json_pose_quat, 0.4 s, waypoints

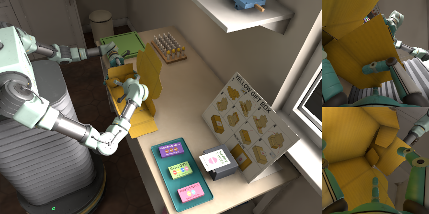R 517 18 97, 6 85 -52, 2 52 85, 140, tips 0 -107 130, 55 32 147, -55 32 147. L 518 102 104, -6 -100 -7, 0 -7 100, 142, tips 0 -22 112, 102 -55 124, -100 -57 124. Base. Camera 223 -961 1036, 31 60 -74, 90 -44 2
{"right": {"position": [0.517, 0.018, 0.097], "rotation": [0.021, 0.020, 0.873, 0.487], "gripper": 0.140, "thumb": [0.000, -0.107, 0.130], "index": [0.055, 0.032, 0.147], "middle": [-0.055, 0.032, 0.147]}, "left": {"position": [0.518, 0.102, 0.104], "rotation": [0.682, 0.731, -0.020, -0.023], "gripper": 0.142, "thumb": [0.000, -0.022, 0.112], "index": [0.102, -0.055, 0.124], "middle": [-0.100, -0.057, 0.124]}, "base": [0.000, 0.000, 0.000]}

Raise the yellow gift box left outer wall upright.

{"right": {"position": [0.514, 0.020, 0.087], "rotation": [0.013, 0.026, 0.862, 0.506], "gripper": 0.142, "thumb": [0.000, -0.115, 0.124]}, "left": {"position": [0.518, 0.096, 0.119], "rotation": [0.689, 0.724, -0.022, -0.023], "gripper": 0.134, "thumb": [0.000, -0.021, 0.115], "index": [0.093, -0.062, 0.127], "middle": [-0.094, -0.056, 0.129]}}
